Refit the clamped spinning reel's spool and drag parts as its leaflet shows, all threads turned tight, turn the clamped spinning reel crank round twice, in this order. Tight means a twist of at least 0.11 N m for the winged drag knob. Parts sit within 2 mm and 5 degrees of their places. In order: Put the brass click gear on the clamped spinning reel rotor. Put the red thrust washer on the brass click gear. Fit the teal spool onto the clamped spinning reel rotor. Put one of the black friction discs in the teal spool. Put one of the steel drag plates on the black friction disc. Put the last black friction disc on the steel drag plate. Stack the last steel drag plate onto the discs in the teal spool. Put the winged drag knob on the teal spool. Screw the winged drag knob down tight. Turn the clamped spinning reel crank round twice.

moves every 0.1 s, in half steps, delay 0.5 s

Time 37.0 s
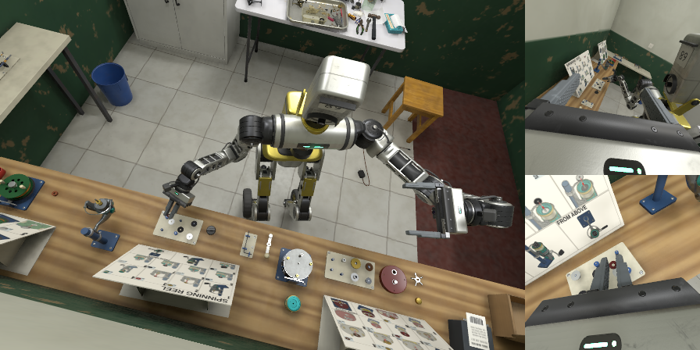C563 R431767331456562435418500557014e495772409 L611654305402515509506481598110e676705341

R413432507500512500500e428452464
R409438506500512500500
R409450506500512500500
R410460507500512500500
R422480503499508502500
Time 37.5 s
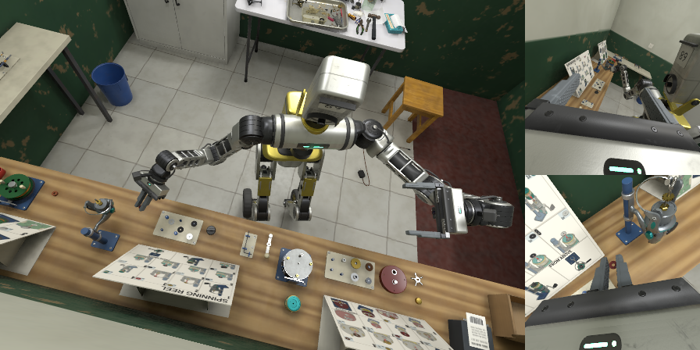C563 R409747332448561441425500566014e472763400 L611654305402515509506481598110e676705341

R440498502501506503500
R465514499
R485518498
R495516497
hold
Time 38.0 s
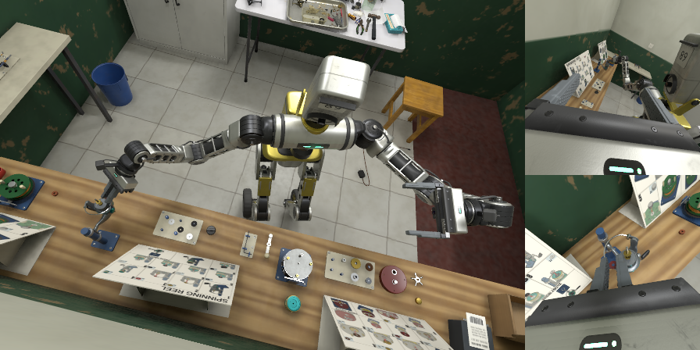C563 R385733334442562447432501574014e457749393 L611654305402515508506481598110e676705341

hold
hold
hold
hold
R502500501
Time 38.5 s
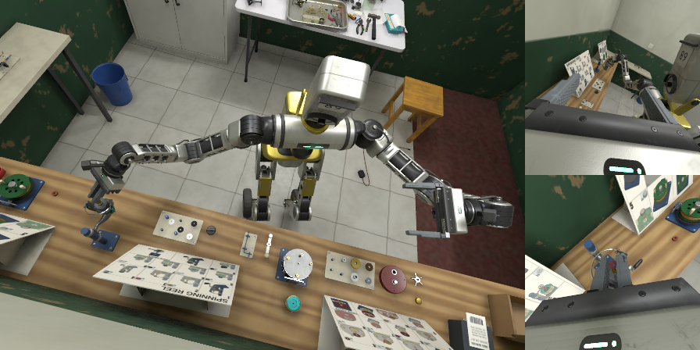C563 R378736333441562448434500575014e456748393 L611654305402515509506481598110e676705341

R502502501
R500504500
R500506500
R500508500
hold
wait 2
